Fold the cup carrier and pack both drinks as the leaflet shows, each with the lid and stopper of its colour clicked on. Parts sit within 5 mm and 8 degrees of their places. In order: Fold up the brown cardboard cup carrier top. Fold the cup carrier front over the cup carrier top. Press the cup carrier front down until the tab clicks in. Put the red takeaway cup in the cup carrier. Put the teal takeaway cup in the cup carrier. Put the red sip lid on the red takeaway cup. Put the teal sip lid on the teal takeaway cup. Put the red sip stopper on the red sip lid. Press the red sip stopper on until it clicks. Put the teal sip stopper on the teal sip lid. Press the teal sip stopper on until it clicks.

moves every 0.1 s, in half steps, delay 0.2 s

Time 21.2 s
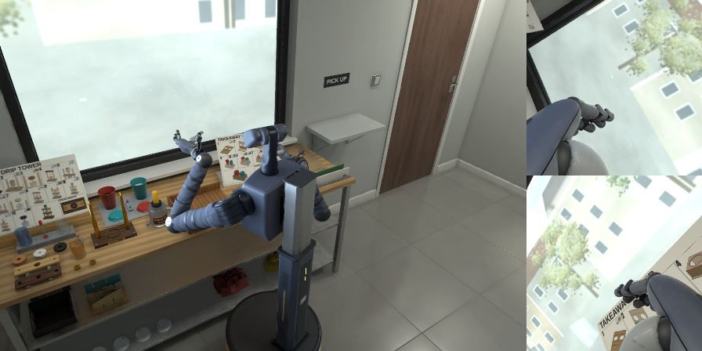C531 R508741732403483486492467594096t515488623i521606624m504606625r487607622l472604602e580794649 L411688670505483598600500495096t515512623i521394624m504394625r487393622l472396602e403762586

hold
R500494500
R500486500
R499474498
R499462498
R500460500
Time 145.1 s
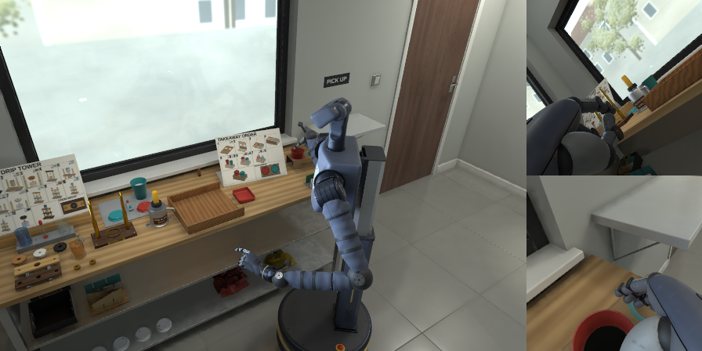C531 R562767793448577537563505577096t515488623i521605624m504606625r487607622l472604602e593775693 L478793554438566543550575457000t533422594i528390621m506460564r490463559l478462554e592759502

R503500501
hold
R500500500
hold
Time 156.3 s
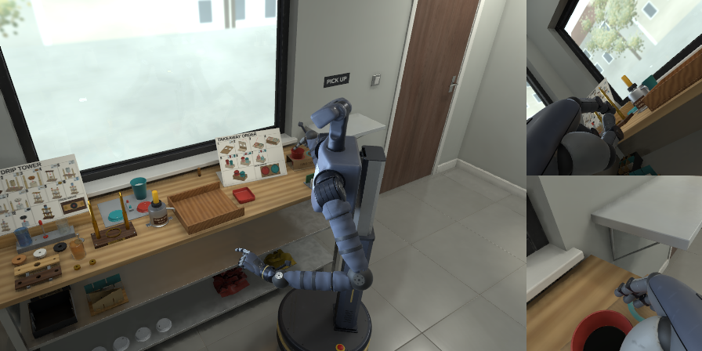C531 R562767794448577537563505577096t515488623i521605624m504606625r487607622l472604602e593775693 L478793554438566543550575457000t533422594i528390621m506460564r490463559l478462554e592759502

hold
hold
hold
R495488504500498500500
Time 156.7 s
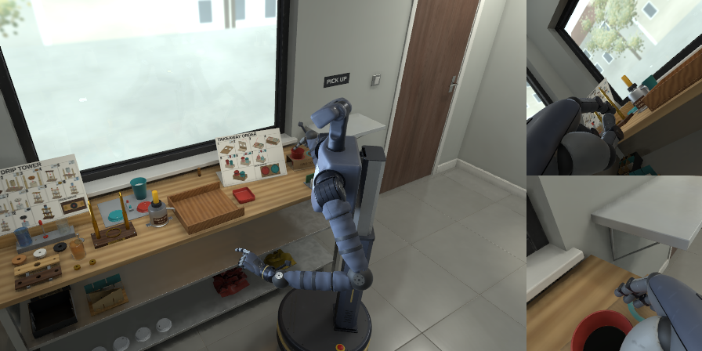C531 R562767794448577537563505577096t515488623i521605624m504606625r487607622l472604602e593775693 L478793554438566543550575457000t533422594i528390621m506460564r490463559l478462554e592759502

R489470511500496500500e502488529
R477448519500492500500e501478549
R467430525500486500500
R457416529503484501500
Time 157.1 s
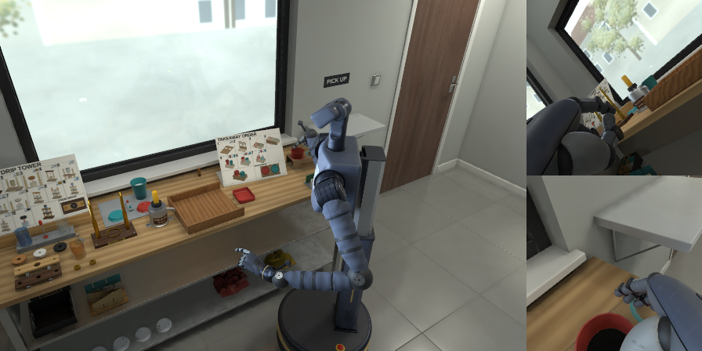C531 R561764795447577537562505578096t515488623i521605624m504606625r487607622l472604602e593774696 L478793554438566543550575457000t533422594i528390621m506460564r490463559l478462554e592759502

R449410530503482501500
R440410529502482499500
R435414526502482499500e478442572
R427422523503482501500e477444564
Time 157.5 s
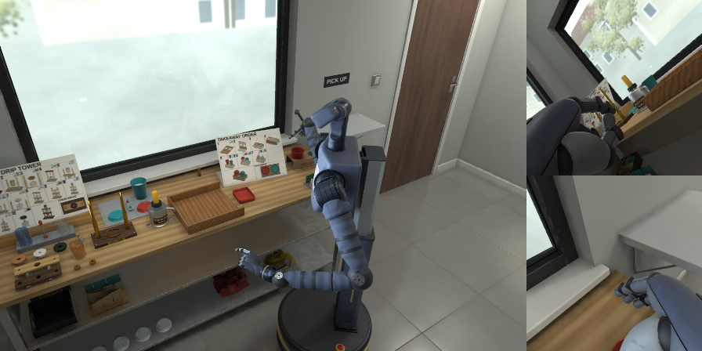C531 R552747800443576531553505585096t515488623i521605624m504606625r487607622l472604602e590766711 L478793554438566543550575457000t533422594i528390621m506460564r490463559l478462554e592759502

R419430518503482501500e472444555
R411438512503484501500e469446548
R404446506503484501500e471450541
R401460497503482501500e469458531
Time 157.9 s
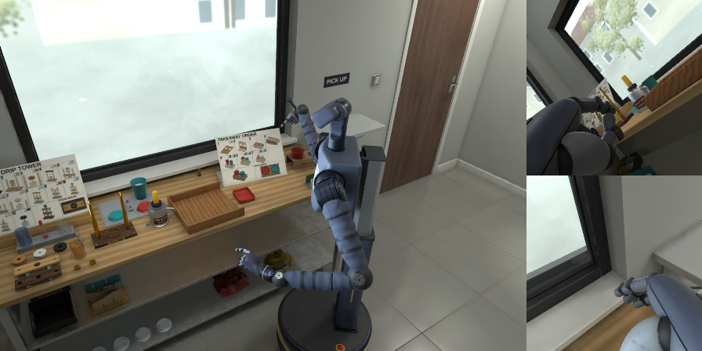C531 R536730805439576524541504591096t515488623i521605624m504606625r487607622l472604602e584753726 L478793554438566543550575457000t533422594i528390621m506460564r490463559l478462554e592759502

R400474489503482503500e470466522
R399490476503482503500
R403504464503482501500
R418518452503484501500
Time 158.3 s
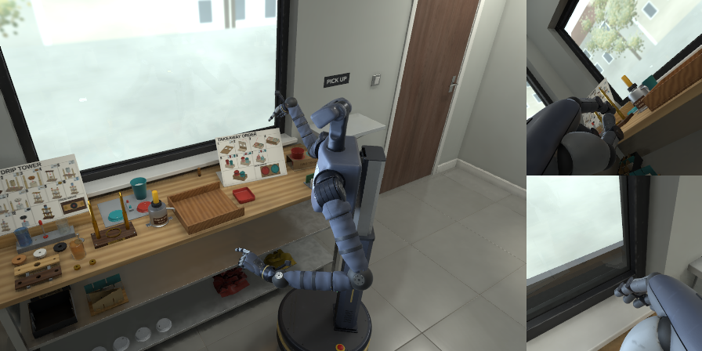C531 R514721805436575517529502596096t515488623i521605624m504606625r487607622l472604602e577743733 L478793554438566543550575457000t533422594i528390621m506460564r490463559l478462554e592759502

R436526449503486503500
R459524458501488502500
R478516470501492502500
R492508484
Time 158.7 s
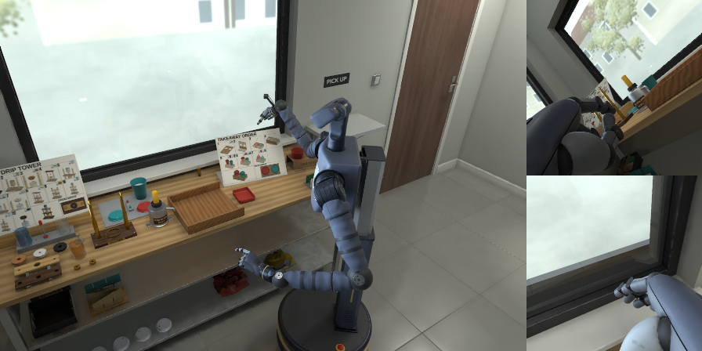C531 R496724796434575511517500598096t515488623i521605624m504606625r487607622l472604602e572744732 L478793554438566543550575457000t533422594i528390621m506460564r490463559l478462554e592759502

R498504494500498500500
hold
hold
hold
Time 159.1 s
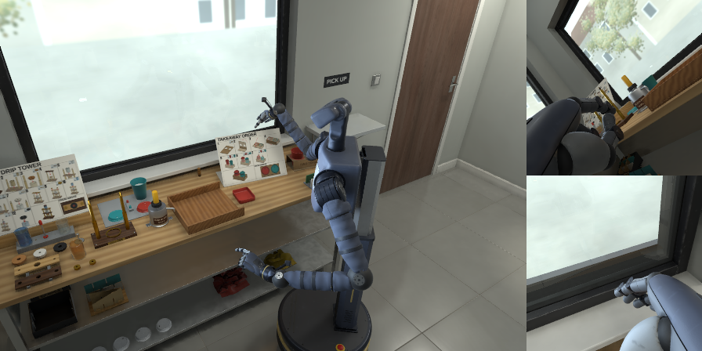C531 R493726791433574509514500599096t515488623i521605624m504606625r487607622l472604602e572746731 L478793554438566543550575457000t533422594i528390621m506460564r490463559l478462554e592759502

hold
hold
hold
B501500502
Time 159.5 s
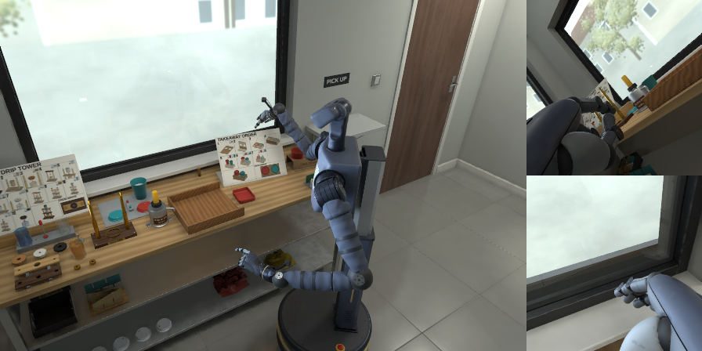C531 R493726791434574509513500599096t515488623i521605624m504606625r487607622l472604602e572746731 L478793554438566543550575457000t533422594i528390621m506460564r490463559l478462554e592759502

B508500511
B520500525
R489502498 L495504498 B531501535
B541501541
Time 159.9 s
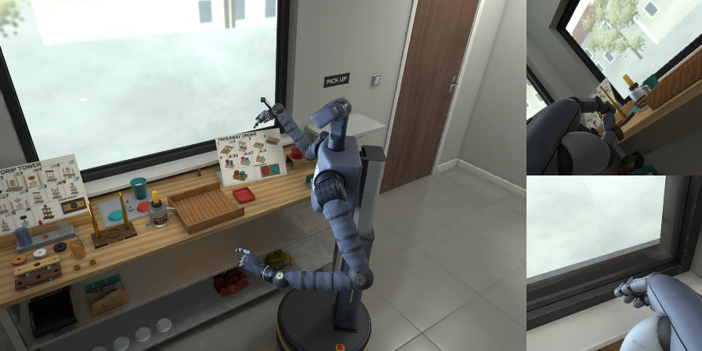C531 R489726790433574507511500599096t515488623i521606624m504606625r487607622l472604602e568746730 L479793552437566541551575458000t533422594i528390621m506460564r490463559l478462554e593759502

R490502497 B548501550
L499500498 B553501558
R499498496 B555502565
B554502567
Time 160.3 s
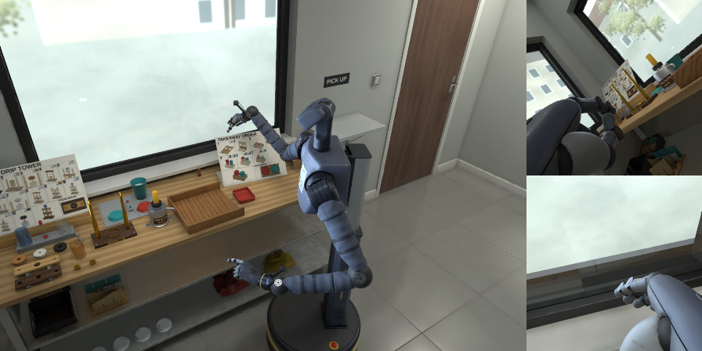C531 R443726772433574497496500600096t515488623i521606624m504606625r487607622l472604602e531746726 L471793536432566531557575466000t533422594i528390621m506460564r490463559l478462554e592759505

B551502563
L502500499 B546501556
B539500548
B529500537
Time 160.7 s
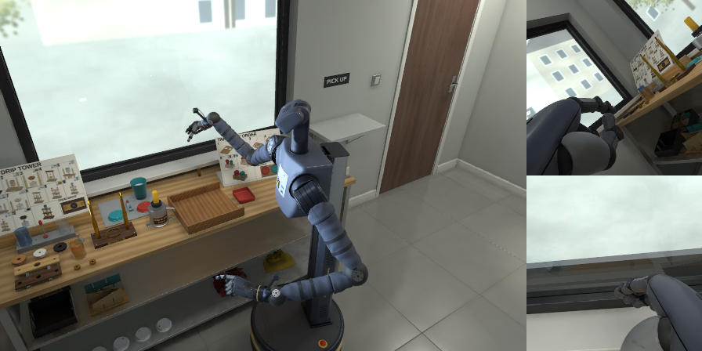C531 R388726738435574483475500597096t515488623i521606624m504606625r487607622l472604602e484746712 L464793513427566516563575479000t533422594i528390621m506460564r490463559l478462554e589759508

R508498504 B518499524
R508498505 L503498503
R509496507
L504496505
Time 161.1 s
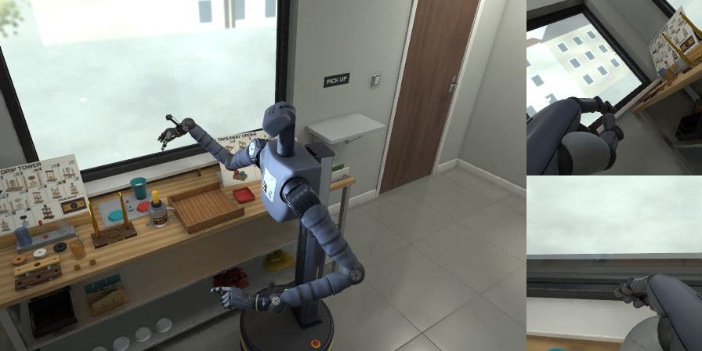C531 R360726715438575477465500594096t515488623i521606624m504606625r487607622l472604602e459746700 L461794500426566508565575486000t533422594i528390621m506460564r490463559l478462554e587759509

hold
R497502497
hold
hold
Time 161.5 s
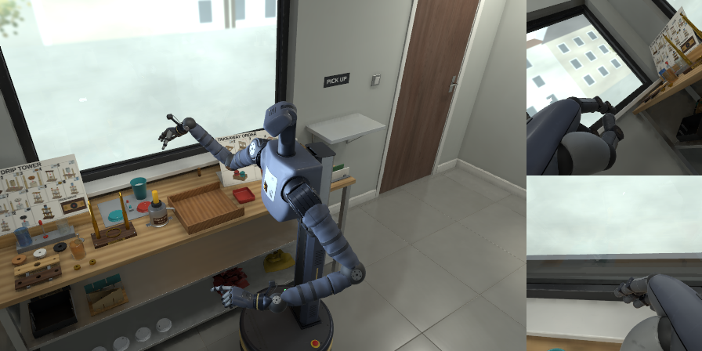C531 R362726716437574476465500594096t515488623i521606624m504606625r487607622l472604602e459746700 L462793501425566508565575486000t533422594i528390621m506460564r490463559l478462554e587759509

hold
hold
hold
B500500500
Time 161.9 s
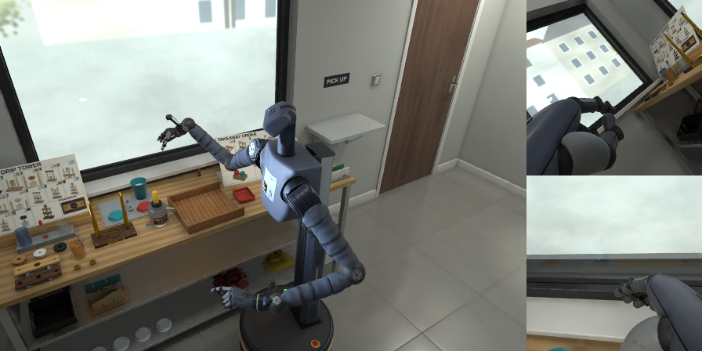C531 R361726715437574476464500593096t515488623i521606624m504606625r487607622l472604602e459746700 L462793501425566508565575486000t533422594i528390621m506460564r490463559l478462554e587759509

hold
hold
hold
hold
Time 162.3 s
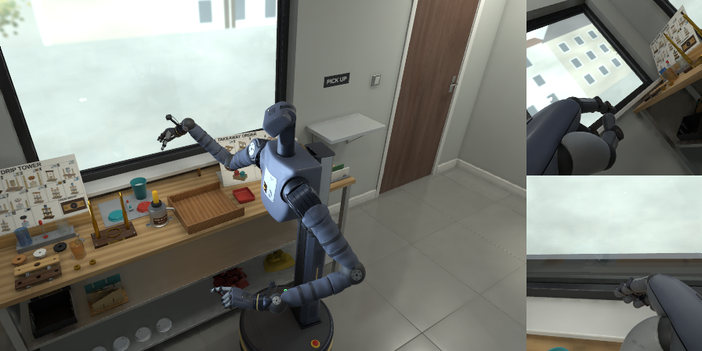C531 R361726715437574476464500593096t515488623i521606624m504606625r487607622l472604602e459746700 L462793500425566508565575486000t533422594i528390621m506460564r490463559l478462554e587759509

hold
hold
hold
hold
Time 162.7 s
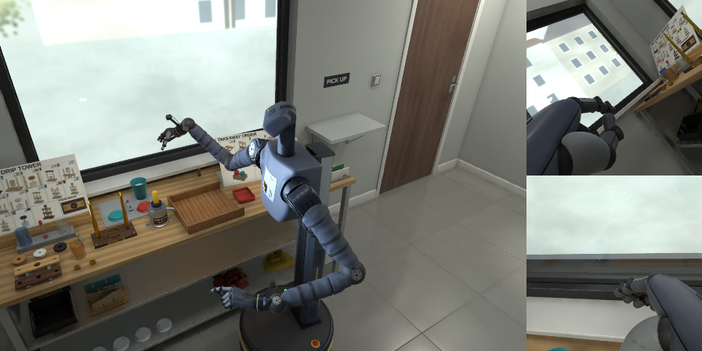C531 R361726715437574476464500593096t515488623i521606624m504606625r487607622l472604602e459746700 L462793500425566508565575486000t533422594i528390621m506460564r490463559l478462554e587759509

hold
hold
hold
hold
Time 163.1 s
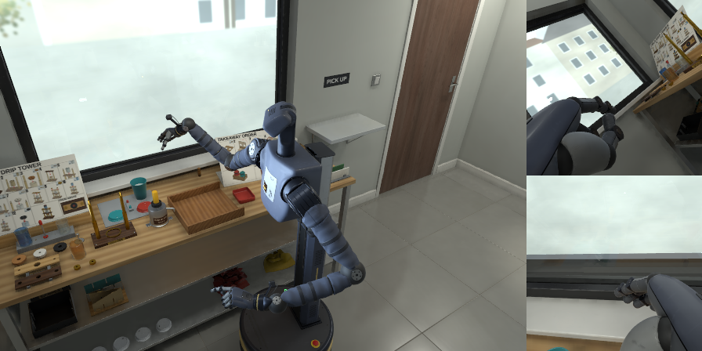C531 R361726715437574476464500593096t515488623i521606624m504606625r487607622l472604602e459746700 L462793500425566508565575486000t533422594i528390621m506460564r490463559l478462554e587759509

hold
hold
hold
hold
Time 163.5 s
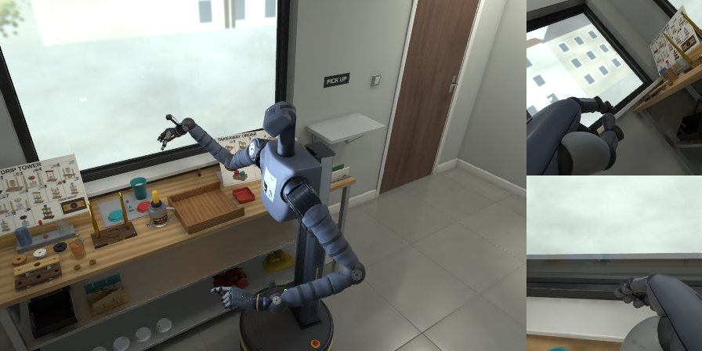C531 R361726715437574476464500593096t515488623i521606624m504606625r487607622l472604602e459746700 L462793500425566508565575486000t533422594i528390621m506460564r490463559l478462554e587759509

hold
hold
hold
hold
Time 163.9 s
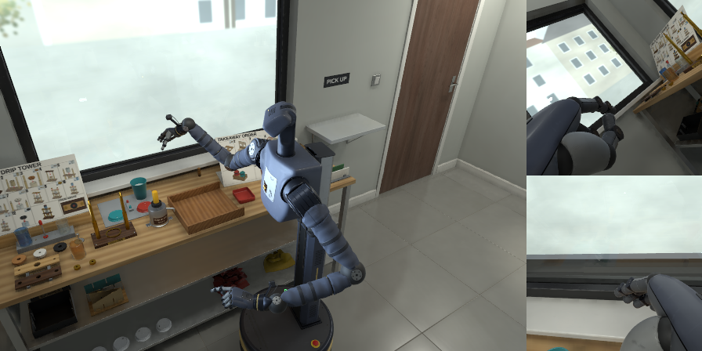C531 R361726715437574476464500593096t515488623i521606624m504606625r487607622l472604602e459746700 L462793500425566508565575486000t533422594i528390621m506460564r490463559l478462554e587759509

hold
hold
hold
hold
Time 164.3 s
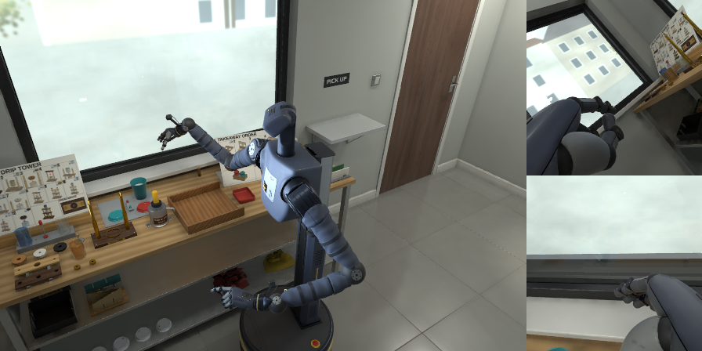C531 R361726715437574476464500593096t515488623i521606624m504606625r487607622l472604602e459746700 L462793500425566508565575486000t533422594i528390621m506460564r490463559l478462554e587759509

hold
hold
hold
hold
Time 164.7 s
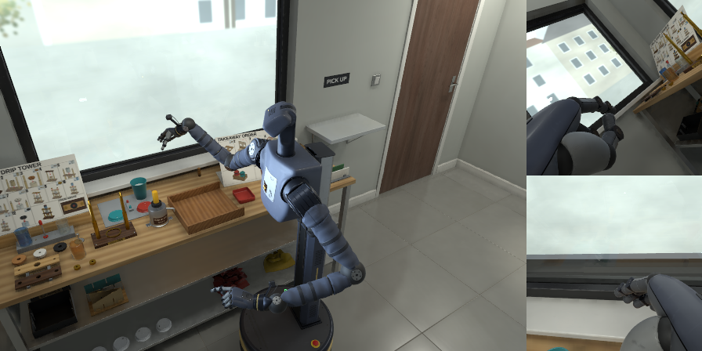C531 R361726715437574476464500593096t515488623i521606624m504606625r487607622l472604602e459746700 L462793500425566508565575486000t533422594i528390621m506460564r490463559l478462554e587759509

hold
hold
hold
hold
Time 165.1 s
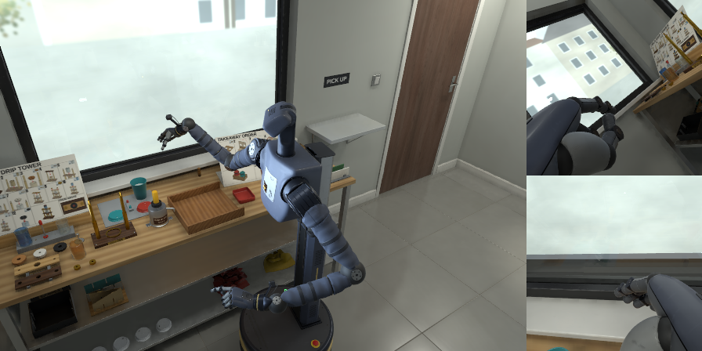C531 R361726715437574476464500593096t515488623i521606624m504606625r487607622l472604602e459746700 L462793500425566508565575486000t533422594i528390621m506460564r490463559l478462554e587759509

hold
hold
hold
hold
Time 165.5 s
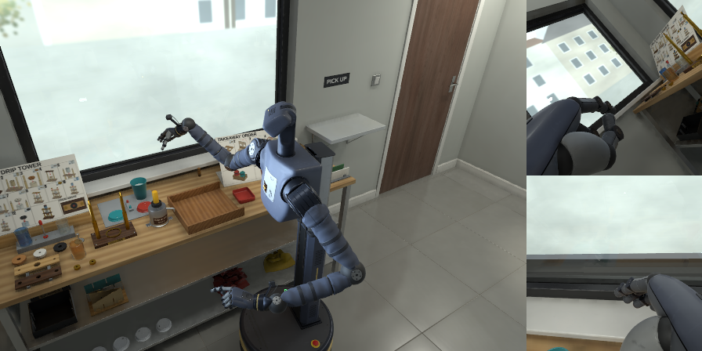C531 R361726715437574476464500593096t515488623i521606624m504606625r487607622l472604602e459746700 L462793500425566508565575486000t533422594i528390621m506460564r490463559l478462554e587759509

hold
hold
hold
R492510495
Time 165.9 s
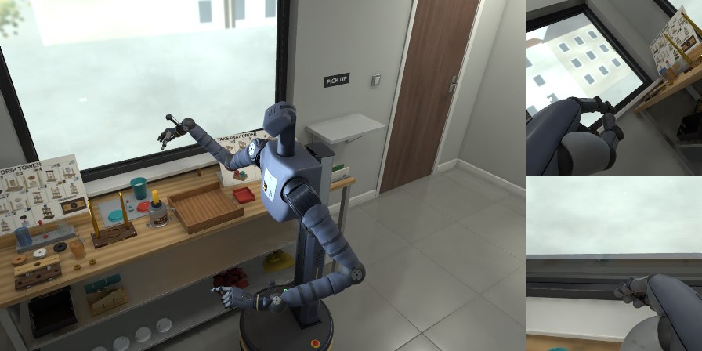C531 R361726715437574476464500593096t515488623i521606624m504606625r487607622l472604602e459746700 L462793500425566508565575486000t533422594i528390621m506460564r490463559l478462554e587759509

R481524488
R465544481
R452560475
R442574466
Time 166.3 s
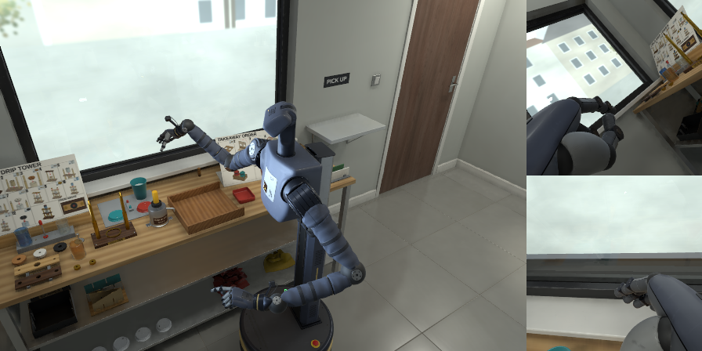C531 R359728714438574476464500593096t515488623i521606624m504606625r487607622l472604602e459747699 L462793500425566508565575486000t533422594i528390621m506460564r490463559l478462554e587759509

R439582463
R437584462
R437582464
R441576467e473506463
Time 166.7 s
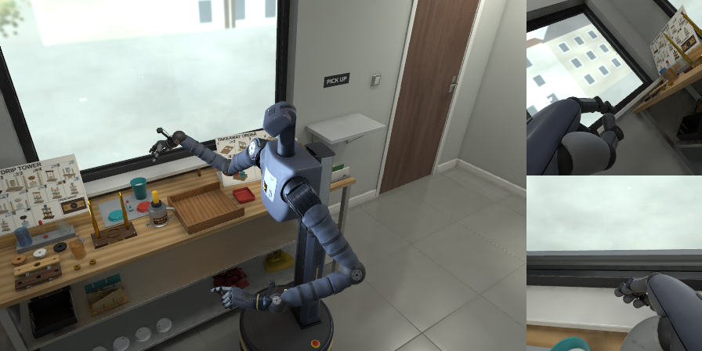C531 R347744708438574476464500593096t515488623i521606624m504606625r487607622l472604602e455751692 L462793500425566508565575486000t533422594i528390621m506460564r490463559l478462554e587759509

R446568471e475502467
R462550478500502500500e479500472
R475532486
R488514492
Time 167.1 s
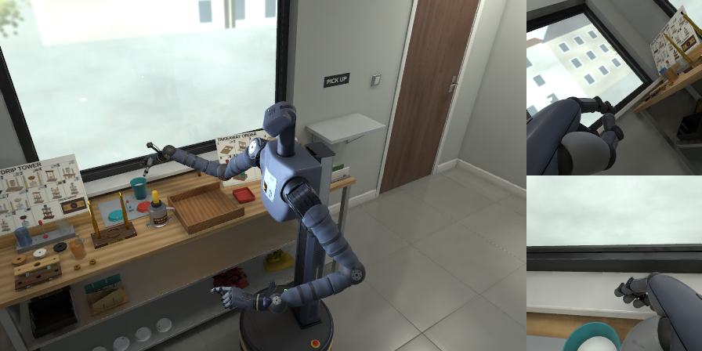C531 R334760700438574476464500593096t515488623i521606624m504606625r487607622l472604602e450753684 L462793500425566508565575486000t533422594i528390621m506460564r490463559l478462554e587759509

R497504497
hold
R501500502
hold
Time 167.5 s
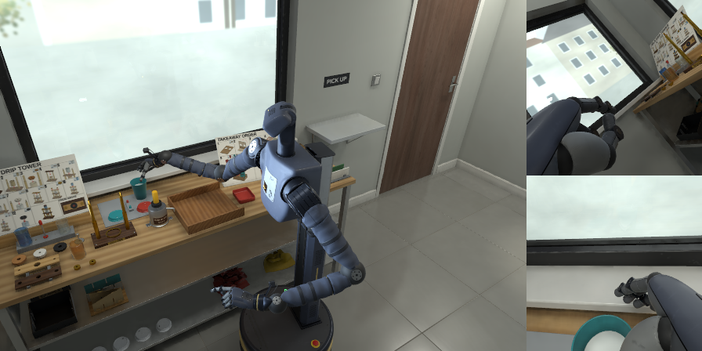C531 R331765698438574476465500594096t515488623i521606624m504606625r487607622l472604602e447752681 L462793500425566508565575486000t533422594i528390621m506460564r490463559l478462554e587759509

hold
hold
hold
hold
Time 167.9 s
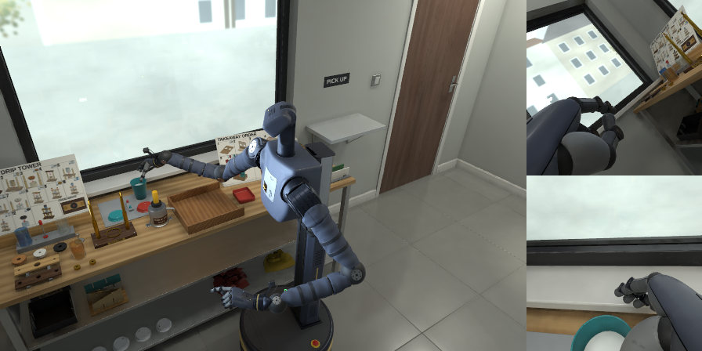C531 R331765698438574476465500594096t515488623i521606624m504606625r487607622l472604602e447752681 L462793500425566508565575486000t533422594i528390621m506460564r490463559l478462554e587759509

hold
hold
hold
hold
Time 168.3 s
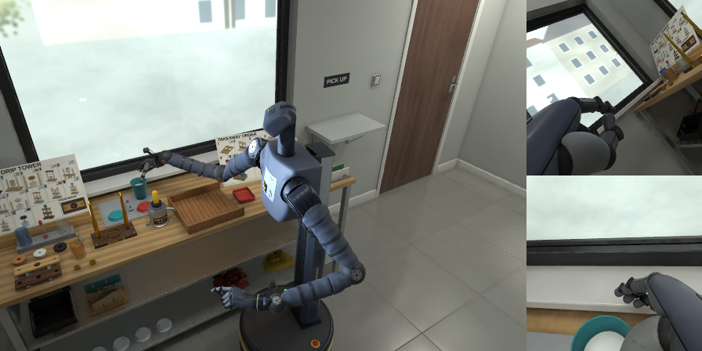C531 R331765698438574476465500594096t515488623i521606624m504606625r487607622l472604602e447752681 L462793500425566508565575486000t533422594i528390621m506460564r490463559l478462554e587759509

hold
hold
hold
hold
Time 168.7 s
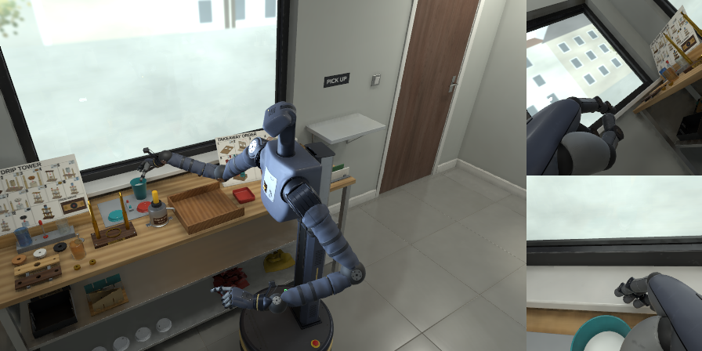C531 R331765698438574476465500594096t515488623i521606624m504606625r487607622l472604602e447752681 L462793500425566508565575486000t533422594i528390621m506460564r490463559l478462554e587759509

hold
hold
hold
hold
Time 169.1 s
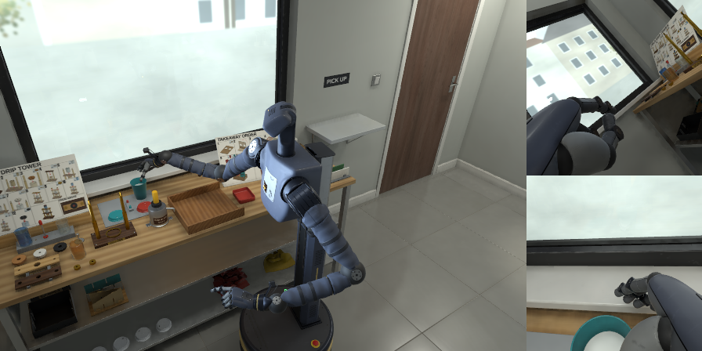C531 R331765698438574476465500594096t515488623i521606624m504606625r487607622l472604602e447752681 L462793500425566508565575486000t533422594i528390621m506460564r490463559l478462554e587759509

hold
hold
hold
hold
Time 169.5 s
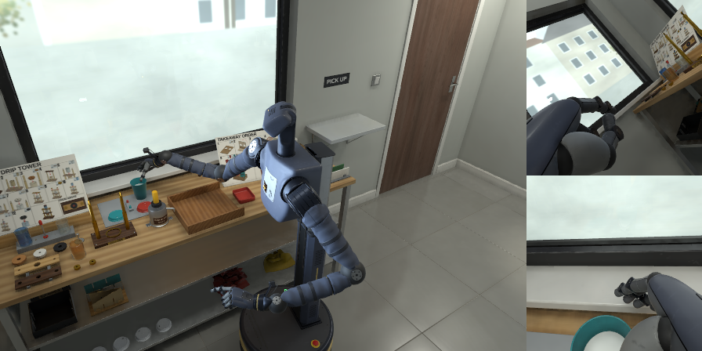C531 R331765698438574476465500594096t515488623i521606624m504606625r487607622l472604602e447752681 L462793500425566508565575486000t533422594i528390621m506460564r490463559l478462554e587759509

hold
hold
hold
hold
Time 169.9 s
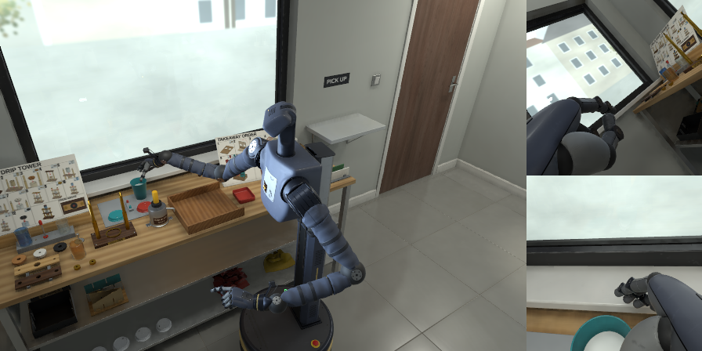C531 R331765698438574476465500594096t515488623i521606624m504606625r487607622l472604602e447752681 L462793500425566508565575486000t533422594i528390621m506460564r490463559l478462554e587759509

hold
hold
hold
hold
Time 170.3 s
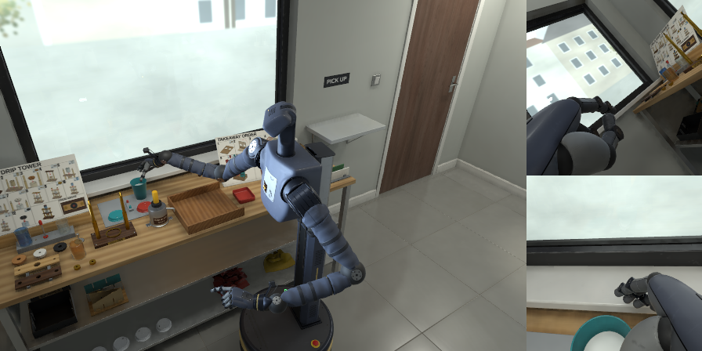C531 R331765698438574476465500594096t515488623i521606624m504606625r487607622l472604602e447752681 L462793500425566508565575486000t533422594i528390621m506460564r490463559l478462554e587759509

hold
hold
hold
hold
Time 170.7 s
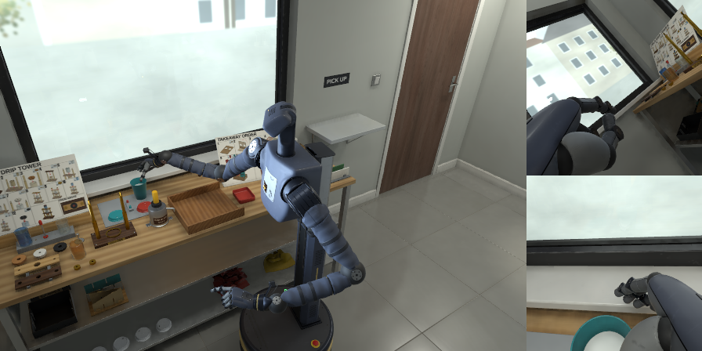C531 R331765698438574476465500594096t515488623i521606624m504606625r487607622l472604602e447752681 L462793500425566508565575486000t533422594i528390621m506460564r490463559l478462554e587759509

hold
hold
hold
hold
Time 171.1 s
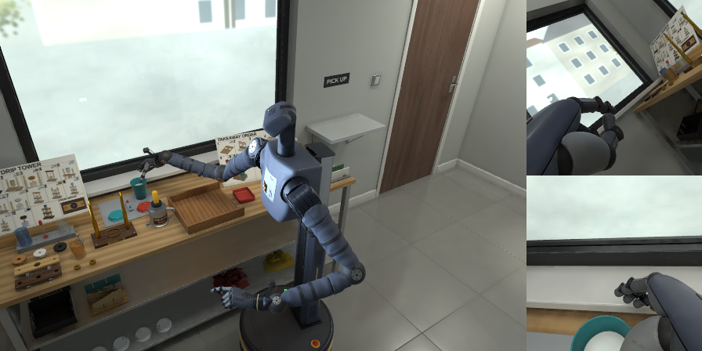C531 R331765698438574476465500594096t515488623i521606624m504606625r487607622l472604602e447752681 L462793500425566508565575486000t533422594i528390621m506460564r490463559l478462554e587759509

hold
hold
hold
hold
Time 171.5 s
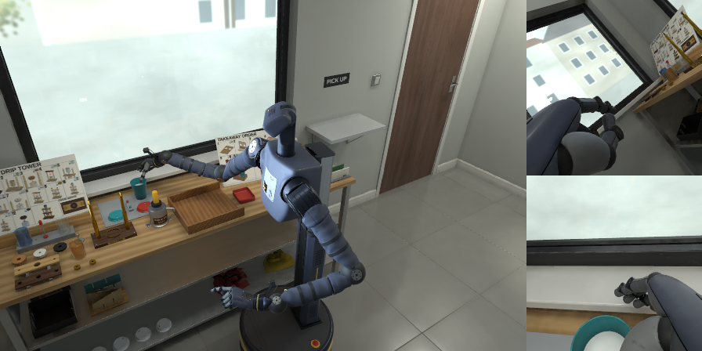C531 R331765698438574476465500594096t515488623i521606624m504606625r487607622l472604602e447752681 L462793500425566508565575486000t533422594i528390621m506460564r490463559l478462554e587759509

hold
hold
hold
hold
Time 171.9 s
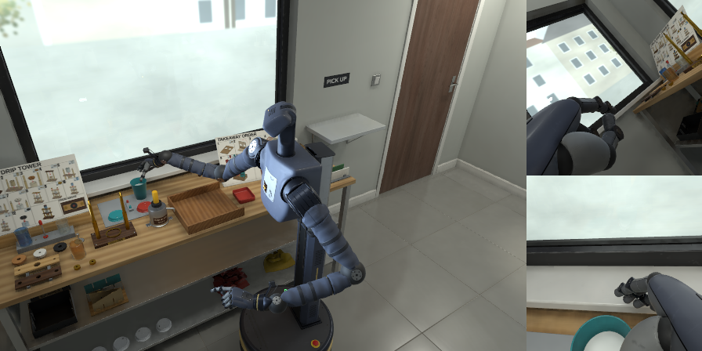C531 R331765698438574476465500594096t515488623i521606624m504606625r487607622l472604602e447752681 L462793500425566508565575486000t533422594i528390621m506460564r490463559l478462554e587759509

hold
R497516499
R494534496
R489548493
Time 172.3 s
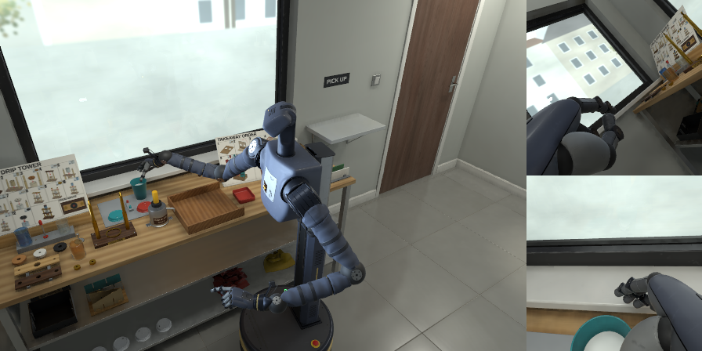C531 R331765698438574476465500594096t515488623i521606624m504606625r487607622l472604602e447752681 L462793500425566508565575486000t533422594i528390621m506460564r490463559l478462554e587759509

R486550492
R490542495
R493530498
R497516499
